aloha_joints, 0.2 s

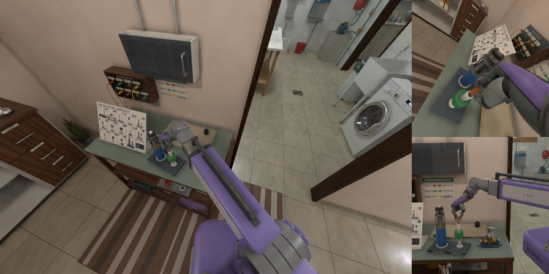R joints -38 93 40 15 -59 -25, 502 426 217, 0 0 -100, 50 86 0, 6, tips 15 37 122, 23 60 122, 6 56 123, -8 29 66, -17 31 58. Torso joints 661. Base. Head 4 49. Camera 33 178 863, 65 4 -76, 7 -100 0
[-0.664, 1.631, 0.040, 0.263, -1.033, -0.445, 0.06, 0.015, 0.037, 0.122, 0.023, 0.060, 0.122, 0.006, 0.056, 0.123, -0.008, 0.029, 0.066, -0.017, 0.031, 0.058, 0.661, 0.000, 0.000, 0.000, 0.068, 0.856]

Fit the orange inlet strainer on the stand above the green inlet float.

[-0.663, 1.630, 0.040, 0.265, -1.033, -0.446, 0.00, 0.015, 0.042, 0.121, 0.023, 0.058, 0.122, 0.006, 0.053, 0.122, -0.009, 0.029, 0.066, -0.016, 0.031, 0.059, 0.661, 0.000, 0.000, 0.000, 0.067, 0.856]
